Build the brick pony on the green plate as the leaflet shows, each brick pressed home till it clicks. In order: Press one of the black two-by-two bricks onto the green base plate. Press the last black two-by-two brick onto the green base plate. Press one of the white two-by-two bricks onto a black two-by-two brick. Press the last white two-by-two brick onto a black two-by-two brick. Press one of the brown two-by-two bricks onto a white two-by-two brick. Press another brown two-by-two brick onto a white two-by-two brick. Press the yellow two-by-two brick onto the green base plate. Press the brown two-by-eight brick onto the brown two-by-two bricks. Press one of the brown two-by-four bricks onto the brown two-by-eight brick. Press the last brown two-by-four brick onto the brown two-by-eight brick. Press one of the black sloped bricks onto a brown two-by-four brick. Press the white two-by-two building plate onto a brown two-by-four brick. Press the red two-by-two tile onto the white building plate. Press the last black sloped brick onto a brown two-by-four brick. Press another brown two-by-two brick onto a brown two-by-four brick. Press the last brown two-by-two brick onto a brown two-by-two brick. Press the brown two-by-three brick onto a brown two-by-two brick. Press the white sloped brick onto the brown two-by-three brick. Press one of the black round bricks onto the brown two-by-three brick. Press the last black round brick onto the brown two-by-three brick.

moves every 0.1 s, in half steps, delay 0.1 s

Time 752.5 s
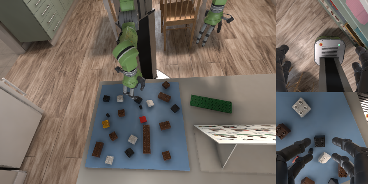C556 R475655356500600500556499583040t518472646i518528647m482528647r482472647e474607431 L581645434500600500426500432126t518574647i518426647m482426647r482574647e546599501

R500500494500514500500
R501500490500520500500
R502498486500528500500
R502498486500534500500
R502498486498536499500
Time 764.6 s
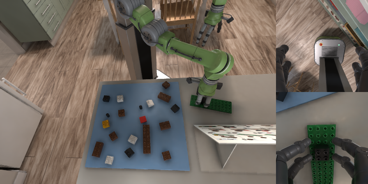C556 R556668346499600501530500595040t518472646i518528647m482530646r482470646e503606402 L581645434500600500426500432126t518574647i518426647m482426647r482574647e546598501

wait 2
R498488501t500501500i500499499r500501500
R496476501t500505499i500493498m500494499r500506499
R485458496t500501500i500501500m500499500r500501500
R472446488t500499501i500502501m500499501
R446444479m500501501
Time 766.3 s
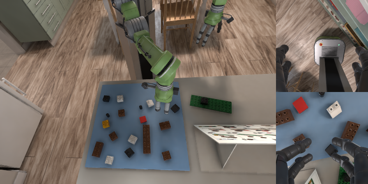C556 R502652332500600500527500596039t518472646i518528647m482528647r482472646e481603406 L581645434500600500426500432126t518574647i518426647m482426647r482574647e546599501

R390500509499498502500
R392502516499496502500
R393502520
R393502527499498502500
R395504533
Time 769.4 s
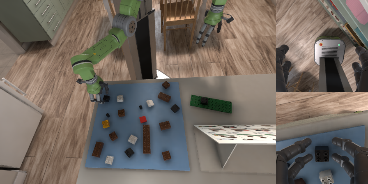C556 R427668360500600500522500598039t518472646i518528647m482526647r482473647e468608425 L581645434500600500426500432126t518574647i518426647m482426647r482574647e546599501

Rm500483495r500517495
Rm500483494r500517494
R499500502m500484493r500516493
hold
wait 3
R500490500
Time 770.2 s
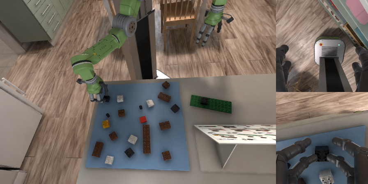C556 R427668360500600500522500598039t518472646i518528647m482517645r482482645e468607425 L581645434500600500426500432126t518574647i518426647m482426647r482574647e546599501

R502476499
R511456489500502500500
R523442477500506500500
R543440456500510500500
R562448440501512498500
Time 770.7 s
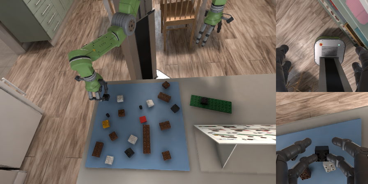C556 R432656354499600500526500597039t518472646i518528647m482517645r482482645e467604422 L581645434500600500426500432126t518574647i518426647m482426647r482574647e546599501

R580464437501514498500
R589476441498516499500
R599486450498516499500
R604492460499516498500
R609496474501516498500
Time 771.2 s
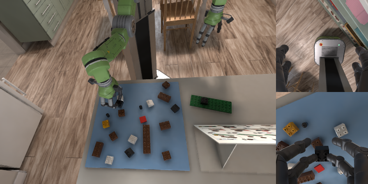C556 R456650340499600500539500592039t518472646i518528647m482517645r482482645e470603414 L581645433500600500426500432126t518574647i518426647m482426647r482574647e546599501

R610498485499516498500
R607500494499516498500
R602500505499516498500
R586498511499512498500
R568498517501510498500
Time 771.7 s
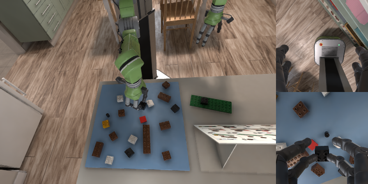C556 R484650338499600500551500586039t518472646i518528647m482517645r482482645e476605413 L581645433500600500426500432126t518574647i518426647m482426647r482574647e546599501

R544498514
R525500509501504498500
R511500505
hold
hold
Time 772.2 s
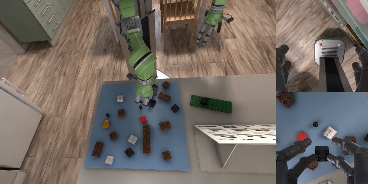C556 R490650340500600501554499584039t518472646i518528647m482517645r482482645e477606413 L581645434500600500426500432126t518574647i518426647m482426647r482574647e546599501

hold
B500500504
B501498516
B503496532
B505494548
B506493560
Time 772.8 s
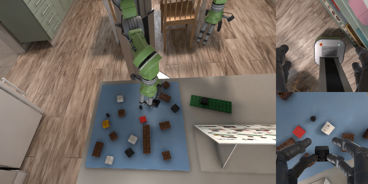C556 R499650339500600501549499587039t518472646i518528647m482517645r482482645e483606410 L583645438500600500431500428126t518574647i518426647m482426647r482574647e544599503

B506492567
B506492569
B506492566
B506493557
B504495545
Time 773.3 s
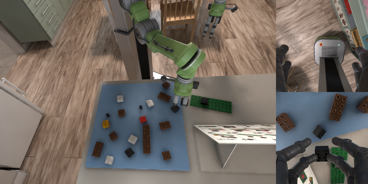C556 R533650338500600501526499596039t518472646i518528647m482517645r482482645e500606404 L591645455500600500451500413126t518574647i518426647m482426647r482574647e537599509

B502497530
hold
hold
hold
hold
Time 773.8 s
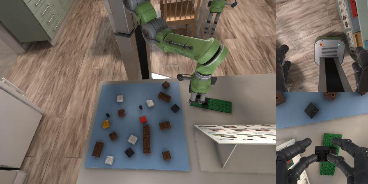C556 R543650340500600501519499598039t518472646i518528647m482517645r482482645e503606403 L592645460500600500457500410126t518574647i518426647m482426647r482574647e535599510

hold
hold
R508498500
R521498500500502500500
R540498499500506500500
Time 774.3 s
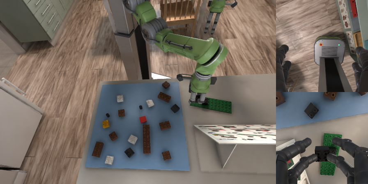C556 R544650340500600501520499598039t518472646i518528647m482517645r482482645e505606402 L592645460500600500457500410126t518574647i518426647m482426647r482574647e535599510

R557500495500508500500
R580504495498508499500
R594510497498508499500
R596518499499508498500
R586526503499508498500
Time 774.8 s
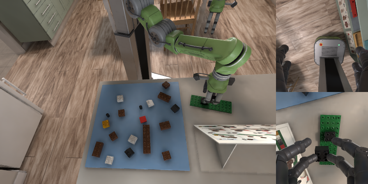C556 R564652338499600501527500596039t518472646i518528647m482517645r482482645e516605394 L592645460500600500457500410126t518574647i518426647m482426647r482574647e535599510

R567532506499508498500
R544534506
R522528504
R508520502
R499510502
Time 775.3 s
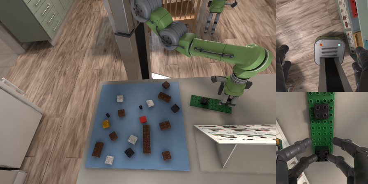C556 R578661339499600500531500595039t518472646i518528647m482517645r482482645e523607392 L592645460500600500457500410126t518574647i518426647m482426647r482574647e535599510

hold
R498500501
hold
R499500502
R499508502
R499516502502500501500
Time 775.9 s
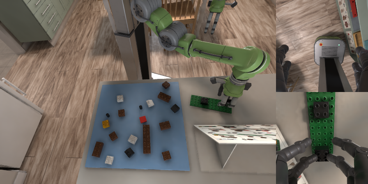C556 R578662339500600500531500595039t518472646i518528647m482517645r482482645e522607392 L592645460500600500457500410126t518574647i518426647m482426647r482574647e535599510

R498516501
R497512503
R499508502
R499506502
hold
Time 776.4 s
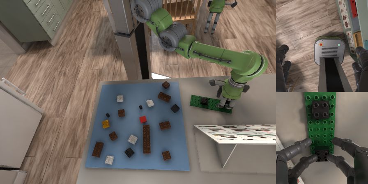C556 R578666339500600501531499595039t518472646i518528647m482517645r482482645e523608392 L592645460500600500457500410126t518574647i518426647m482426647r482574647e535599510

hold
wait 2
R498500501
R498504501
R498506501
R499510502499500502500
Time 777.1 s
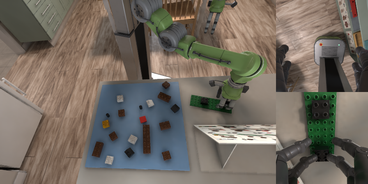C556 R578667339500600501531499595039t518472646i518528647m482517645r482482645e522608392 L592645460500600500457500410126t518574647i518426647m482426647r482574647e535599510

R499516502
R499524504501500502500
R498528501503500505500
R498528501
R497526503
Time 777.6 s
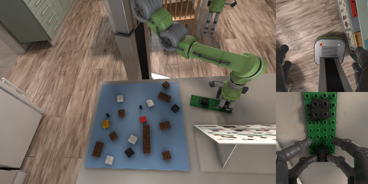C556 R578668339499600501531500595039t518472646i518528647m482518644r482482643e524608391 L592645461500600500457500410126t518574647i518426647m482426647r482574647e535599510

R497512503501500502500
R497498503500500500500
R497496503
R498496501
R497496503
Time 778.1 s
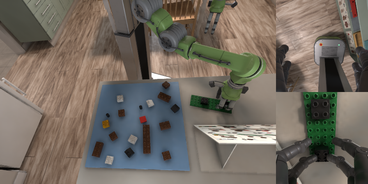C556 R578668339499600501531500595039t518472646i518528647m482517644r482482644e523608392 L593645460500600500457500410126t518574647i518426647m482426647r482574647e535599510

hold
hold
hold
hold
Rm500510499r500490499
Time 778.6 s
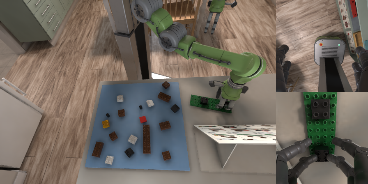C556 R578668339499600501531500595039t518472646i518528647m482517644r482482644e523608392 L592645460500600500457500410126t518574647i518426647m482426647r482574647e535599510

Rm500508498r500491499
Rm500508498r500491499
Rm500511501r500490501
Rm500507503r500495503
Rm500503503r500498503
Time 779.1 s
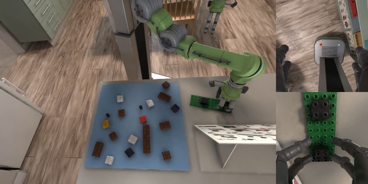C556 R578668339499600501531500595039t518472646i518528647m482530644r482469644e523608392 L592645460500600500457500410126t518574647i518426647m482426647r482574647e535599510

Rm500500502
Rm500499501
Rm500499501
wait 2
R499490502m500498500r500502501
R498478501
R494468500
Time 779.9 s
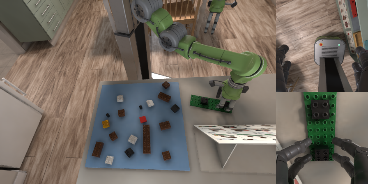C556 R578666339499600500531500595039t518472646i518528647m482529647r482471647e523608392 L592645460500600500457500410126t518574647i518426647m482426647r482574647e535599510

R486462498r500501500
R465464490500502500500
R443470482500504500500
R420478476500504500500
R406482472502504501500
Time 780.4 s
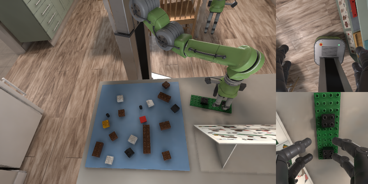C556 R566658335500600500533500595039t518472646i518528647m482528647r482472647e517607393 L592645460500600500457500410126t518574647i518426647m482426647r482574647e535599510

R398486470502504501500
R398490470499504502500
R396494469499506502500
R396496471499506502500
R398498472499506502500
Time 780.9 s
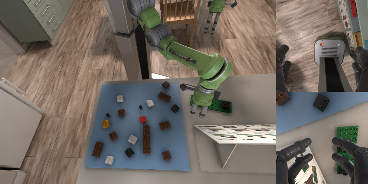C556 R539655327500600501537499593039t518472646i518528647m482528647r482472647e506608394 L592645460500600500457500410126t518574647i518426647m482426647r482574647e535599510

R398500470499504502500
R396500469499504502500
R396498469499506502500
R399498468499506502500
R399500468499506502500
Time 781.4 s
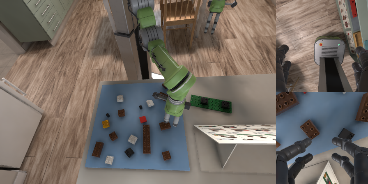C556 R512655318500600501541499591039t518472646i518528647m482528647r482472647e498607392 L592645460500600500457500410126t518574647i518426647m482426647r482574647e535599510

R399500468
R399502468498504499500
R398502470498506499500
R398502472499506502500
R404502473499504502500
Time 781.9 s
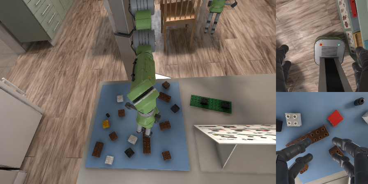C556 R485656309501600501546499589039t518472646i518528647m482528647r482472647e490605385 L592645460500600500457500410126t518574647i518426647m482426647r482574647e535599510

R409504475498504501500
R426504482
R442506486
R463506492499502502500
R478504496
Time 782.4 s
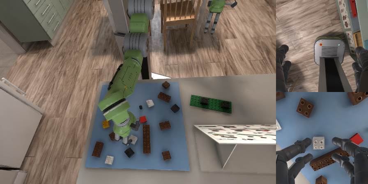C556 R467658303500600501548499588039t518472646i518528647m482528647r482472647e483603378 L592645460500600500457500410126t518574647i518426647m482426647r482574647e535599510

R489502501
hold
hold
hold
hold
hold
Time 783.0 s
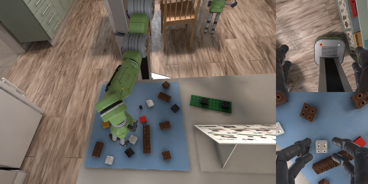C556 R465659303500600500548500588039t518472646i518528647m482528647r482472647e483603378 L592645460500600500457500410126t518574647i518426647m482426647r482574647e535599510

R501498502
hold
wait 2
R498510501
R496524501498502499500
R498532501
